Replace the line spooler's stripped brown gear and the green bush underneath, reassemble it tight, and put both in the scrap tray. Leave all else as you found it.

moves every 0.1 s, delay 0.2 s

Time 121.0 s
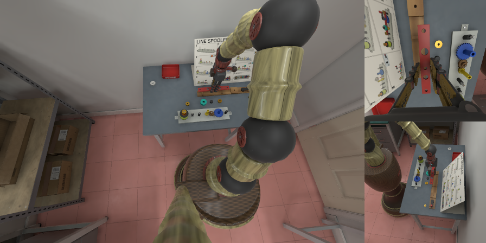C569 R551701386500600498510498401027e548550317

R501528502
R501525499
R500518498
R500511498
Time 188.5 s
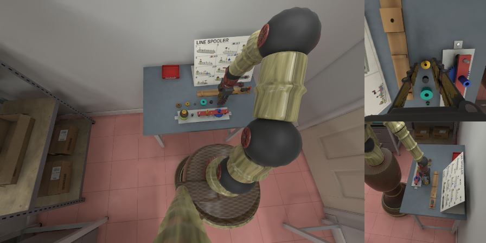C569 R565718373500600500510500400037e556559320

hold
hold
R500499499500500500481
hold
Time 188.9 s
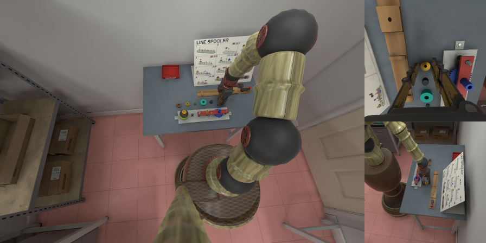C569 R565720373500600500510500400037e557560321

hold
hold
hold
hold
hold
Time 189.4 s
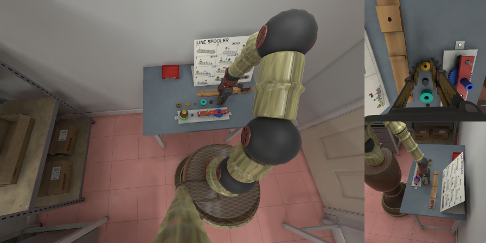C569 R565720373500600500510500400027e557560321

hold
R500498499500500500490
hold
hold
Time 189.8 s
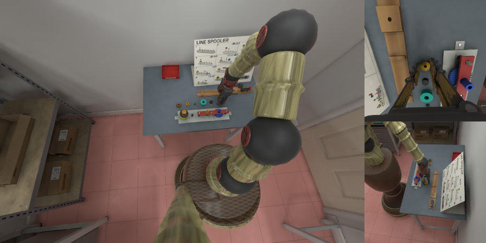C569 R565720373500600500510500400026e557560321

hold
hold
R500493499
R500485499
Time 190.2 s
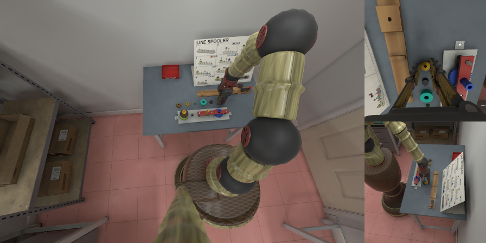C569 R565720373500600500510500400025e556560321

R500474499
R500466498
R501463498
R501466496
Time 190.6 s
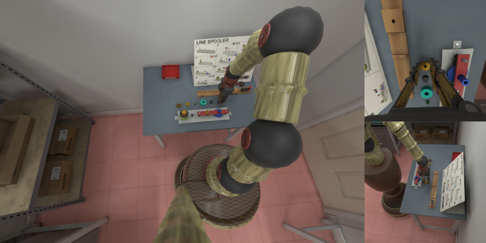C569 R565715372500600500510500400025e556556317

R504473488
R507480480
R509489472
R511495468
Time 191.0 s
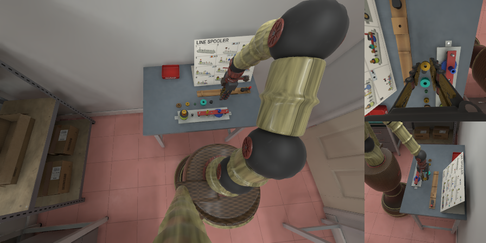C569 R566701370500600500510500401025e555548308

R511499467
R510502470
R508508476
R506513483
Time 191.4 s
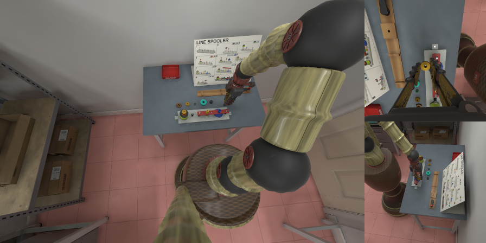C569 R570698358499600500510500400025e556543299

R503513490
R501509496
hold
R500499499
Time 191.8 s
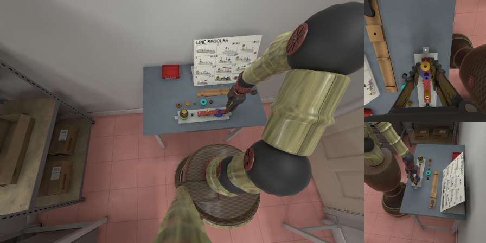C569 R572703351500600500510500400025e558544299

hold
hold
R500499499
R500500499
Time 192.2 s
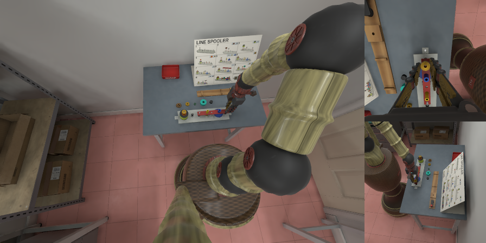C569 R572705350500600500510500401025e558545299

R500502499
R500502499
R500501499
R500501499
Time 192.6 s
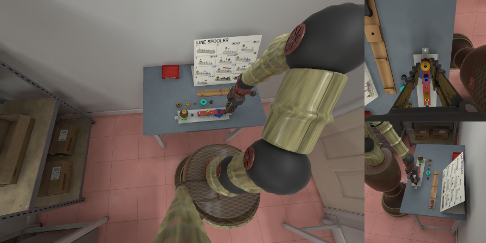C569 R572705350500600500510500400025e559545300

R500502499
R500503499
R500505499
R500503499
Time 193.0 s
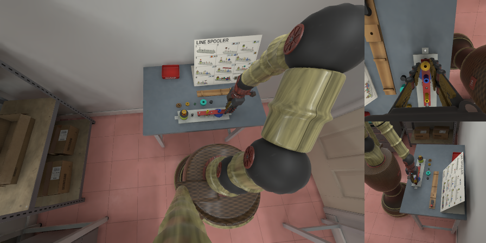C569 R572706350500600499510500400025e559546301

R500498499
hold
hold
hold
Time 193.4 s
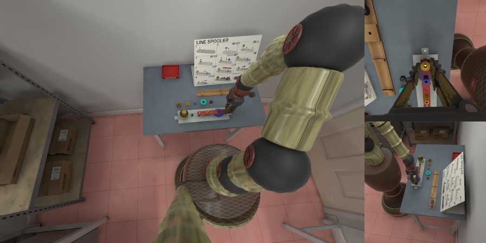C569 R572708350500600500510500400025e559547302

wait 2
R500499500500524500500
R500500499500549500500
R500500499500558500500
R500500499500558500500
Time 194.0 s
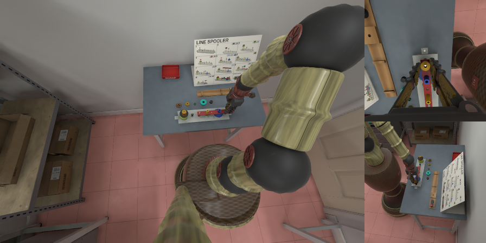C569 R572708350500600500496500400025e559547302

R500500499500559501500
R500500500500559501500
R500500500500559500500
R500500500500558500500
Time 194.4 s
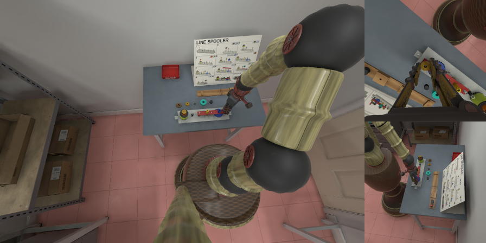C569 R572708350500600500421500438025e559547302

R500500500501558501500
R500500500501559501500
R500500500500559500500
R500500500500559500500
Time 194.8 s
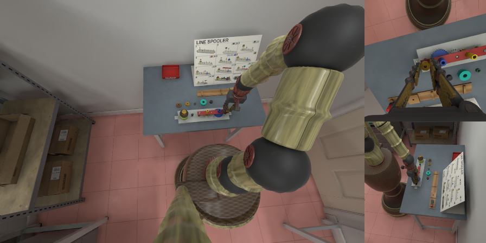C569 R572708350500600500402500521025e559547302

R500500500501559501500
R500500500501559500500
R500500500501559500500
R500500500501558500500
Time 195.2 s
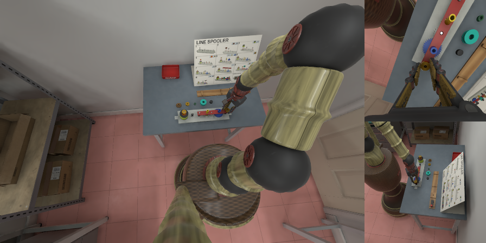C569 R572708350500600500454500589025e559547302

R500500500501558500500
R500500500501559500500
R500500500501559500500
R500500500501559500510
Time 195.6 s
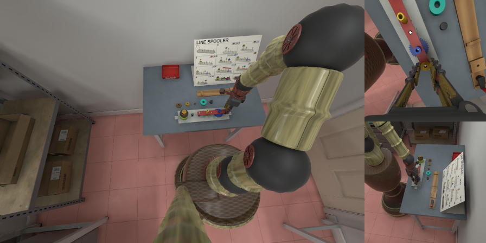C569 R572708350500600500538500593025e559547302

R501500500501559500509
R501500500501554500500
R501500500501533500500
R500499499500507500500
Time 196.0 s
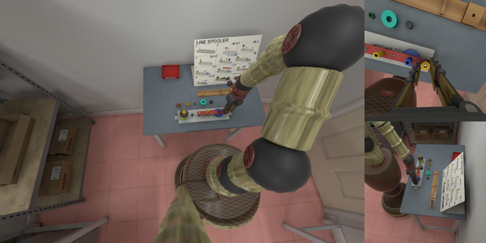C569 R572708350500600499596500530025e559547302

R500498498500476500500
R500497498500453500500
R500497499500443500500
R500498499501441500500
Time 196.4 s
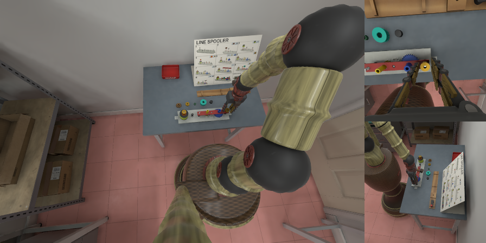C569 R572708350500600500599500516035e559547302

R500499499501441500500
R500499499500441499500
R500498500500441499500
R500499499500441500500
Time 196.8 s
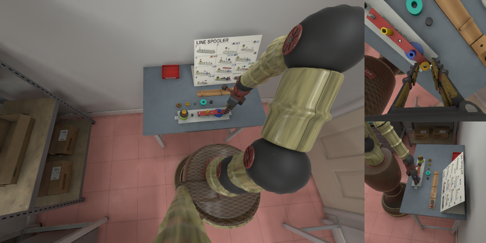C569 R572708350500600500552500586035e559547301

R500499499500441500500
R500499499500441500500
R500498499500441500500
R500498499500441500500
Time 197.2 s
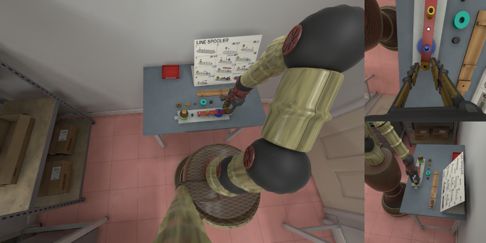C569 R572708350500600500466500594035e559547301

R500498499500441500500
R501499499500441499500
R501499499500441499500
R500499499500441500500
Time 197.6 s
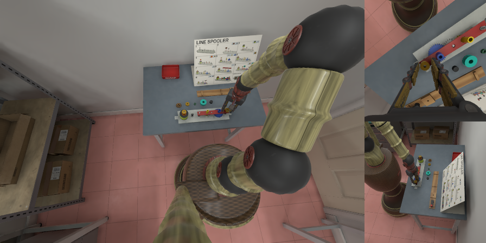C569 R572708350499600500406499534035e559547301

R500498499500441500500
R500498499500441500500
R500499499500441500500
R500499499500442500500
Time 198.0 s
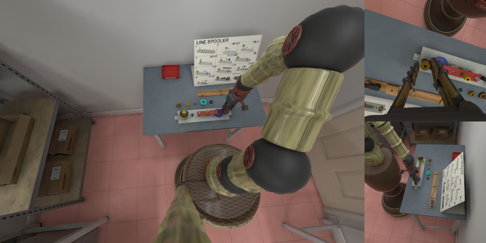C569 R572708350500600500414500448035e559547301

R500499499501442500500
R500498500501441500500
R500498499500441499500
R500498499500441499484
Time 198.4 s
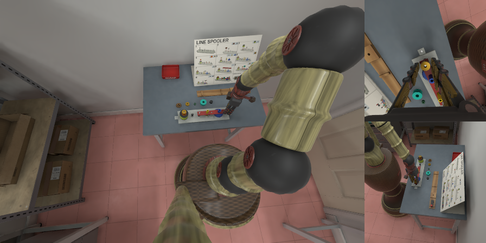C569 R572708350499600500485500401035e559547301

R500499499500441500500
R500499499500445500500
R500499499500467500500
R500498499500493500500
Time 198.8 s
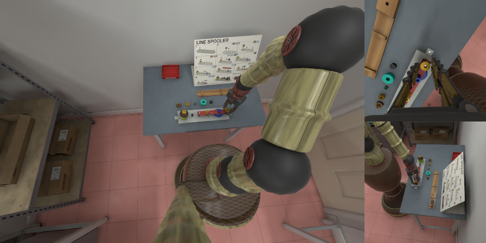C569 R572708350500600499567499426035e559547301

R500498499500524500500
R500498499500547500500
R500498499501557500500
R500498499501559500500
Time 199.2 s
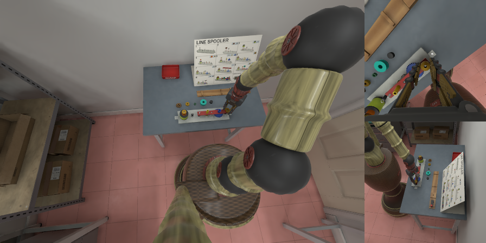C569 R572708350500600499577499436026e559547301

R500498499500559501490
R500498499500559501500
R500498499500560500500
R500498499500559500500
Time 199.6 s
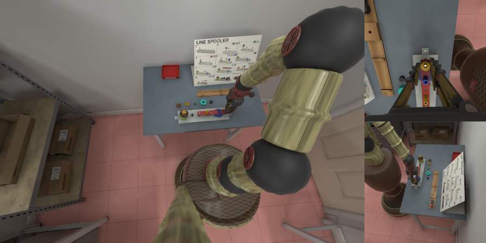C569 R572708350500600500501500400026e559547301

R500498500500559501500
R500498500500559501500
R499498500500559500500
R499498500500559500500
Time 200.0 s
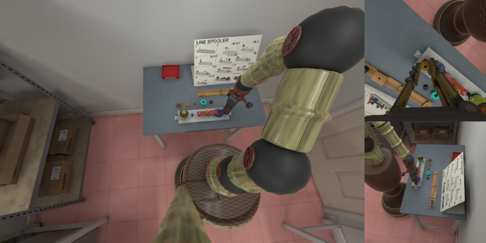C569 R572708350500600500423500436026e559547301

R500498500501559501500
R500498500501559500500
R500498500501559500500
R500498500501559501500
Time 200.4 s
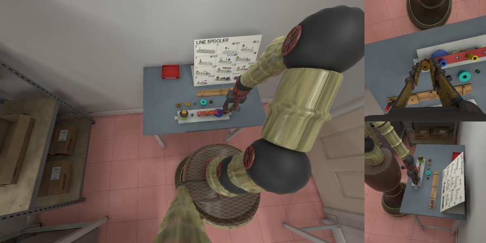C569 R572708350500600500402500519026e559547301

R500498500501559500500
R500498500501559500500
R500498500501559500500
R500498500501559500500
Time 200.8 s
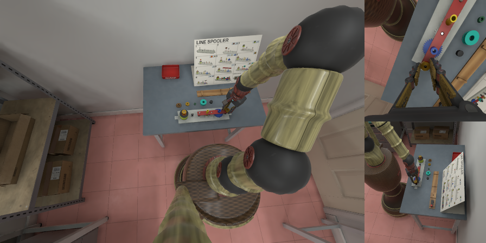C569 R572708350500600500452500588025e559547301

R500498500501559501500
R501498500501559500500
R501498500501559500500
R501498500500559500510
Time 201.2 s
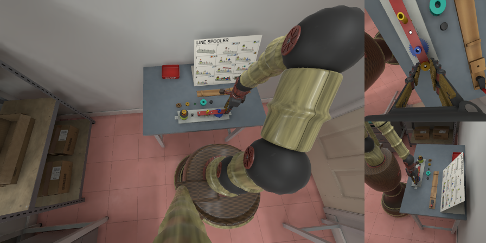C569 R572708350500600500537500593025e559547301

R501498500500559500509
R500498500501555500500
R500498499501535500500
hold
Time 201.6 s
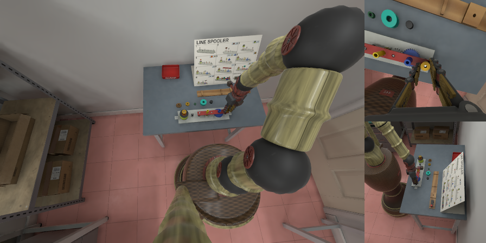C569 R572708350500600499595500530025e559547302

R500499499500502500500
R500499499
hold
hold
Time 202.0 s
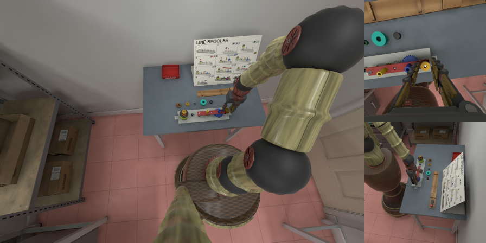C569 R572708350500600500600500499035e559547301

hold
R501499499500475500500
R501499499500451500500
R500499499500442499500
R500498498500441499500
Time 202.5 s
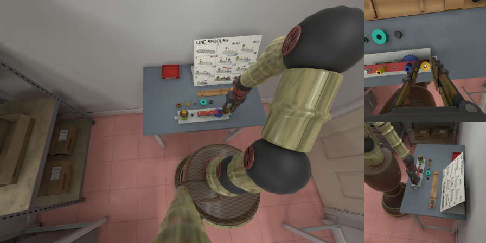C569 R572708350500600500599500513035e559547301

R500498498500440500500
R500498499500441500500
R500499499500441500500
R500499499500441500500
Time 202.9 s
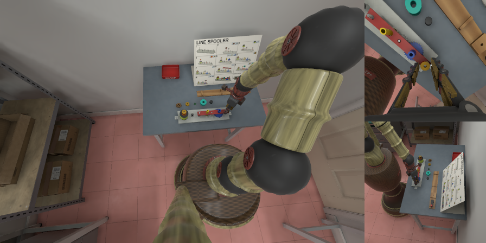C569 R572708350501600500553500585035e559547301

R500499499500441500500
R500498499500441500500
R501498499500441500500
R501499499500441500500
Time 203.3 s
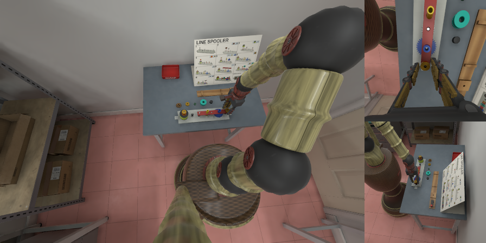C569 R572708350500600500468500595035e559547301

R500499499500441500500
R500499500500441499500
R500498500501441499500
R500498499500441500500
